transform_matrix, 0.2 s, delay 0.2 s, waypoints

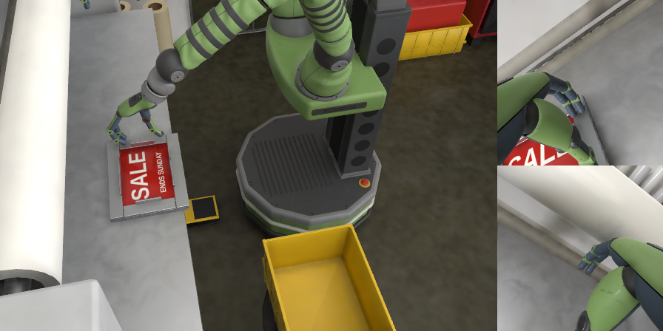R 660 81 1181, 0 0 -100, 100 0 0, 118, tips 15 -28 141, 23 110 144, 6 110 144. L 639 401 968, 0 0 -100, -100 0 0, 80, tips 15 7 144, 24 -88 144, 6 -89 144. Camera 549 1367 1930, -13 -64 -76, -98 21 -1
right matrix: 0.000 1.000 -0.001 0.660 1.000 0.000 -0.002 0.081 -0.002 -0.001 -1.000 1.181; gripper: 0.118; thumb: 0.015 -0.028 0.141; index: 0.023 0.110 0.144; middle: 0.006 0.110 0.144
left matrix: 0.000 -1.000 -0.002 0.639 -1.000 0.000 -0.002 0.401 0.002 0.002 -1.000 0.968; gripper: 0.080; thumb: 0.015 0.007 0.144; index: 0.024 -0.088 0.144; middle: 0.006 -0.089 0.144

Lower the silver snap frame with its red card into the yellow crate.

right matrix: 0.000 1.000 0.000 0.660 1.000 0.000 -0.001 0.081 -0.001 0.000 -1.000 1.181
left matrix: 0.000 -1.000 -0.001 0.640 -1.000 0.000 -0.001 0.422 0.001 0.001 -1.000 0.974; thumb: 0.015 0.007 0.143; index: 0.023 -0.089 0.143; middle: 0.006 -0.088 0.143
